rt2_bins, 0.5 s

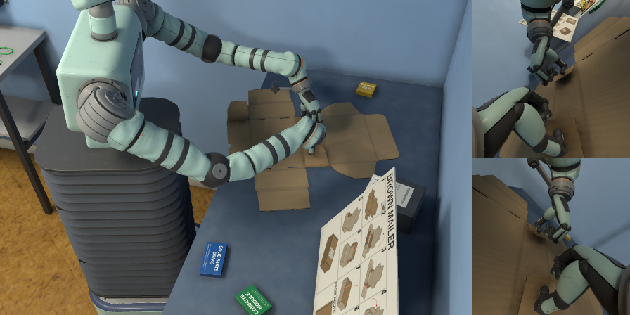R 599 20 24, 8 14 -99, 48 86 16, 7, tips 13 13 91, 17 28 64, 5 37 62. L 593 113 23, 9 -13 -99, -57 81 -16, 7, tips 13 -13 90, 16 -28 64, 5 -37 62. Base. Camera 413 -1186 1173, -4 71 -70, 100 1 -4

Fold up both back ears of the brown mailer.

0 128 128 128 128 128 128 232 128 128 128 128 128 128 128 128 128 128 128 128 128 128 128 232 128 128 128 128 128 128 128 128 128 128 128 128
